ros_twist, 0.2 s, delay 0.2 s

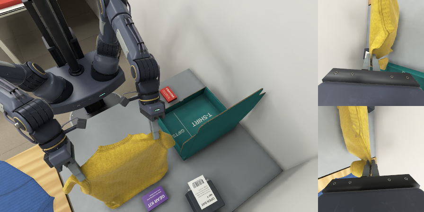R 655 -137 357, 64 5 -77, 77 0 64, 3. L 656 125 344, 63 -23 -75, -77 0 -64, 4. Base. Camera 887 -8 985, -43 27 -86, 53 85 0

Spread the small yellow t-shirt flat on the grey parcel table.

right_twist: {linear: {x: -0.093, y: -0.001, z: -0.076}, angular: {x: 0.01, y: 0.11, z: 0.00}}
right_gripper: {position: 0.000}
left_twist: {linear: {x: -0.092, y: 0.003, z: -0.071}, angular: {x: 0.00, y: 0.08, z: -0.04}}
left_gripper: {position: 0.002}
cmd_vel: {linear: {x: 0.000, y: 0.000}, angular: {z: 0.00}}
